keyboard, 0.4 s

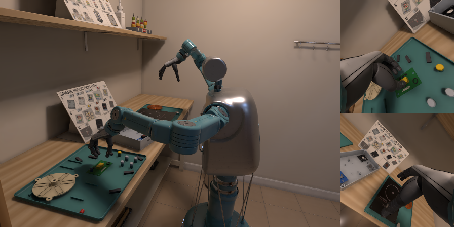R 7 200 1270, 0 100 0, -96 0 27, 96, tips 15 -12 123, 21 106 124, 4 106 125. L -267 463 773, 0 100 1, 98 0 -21, 29, tips 15 -25 124, 24 -69 125, 6 -69 125. Base. Camera 529, 2 32 95, 100 -6 0

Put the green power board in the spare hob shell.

L> a7 f18 s11 e3
